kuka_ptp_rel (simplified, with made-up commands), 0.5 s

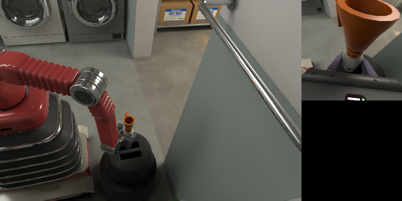R joints 28 81 95 98 47 5, 562 -68 460, 48 57 -67, 77 -64 1, 62. Camera 381 -755 1654, 24 59 -77, 96 -25 11

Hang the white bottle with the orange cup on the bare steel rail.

PTP_REL {A1 -0.03, A2 -2.55, A3 2.33, A4 -0.19, A5 -0.08, A6 0.34}
GRIP(54.7)
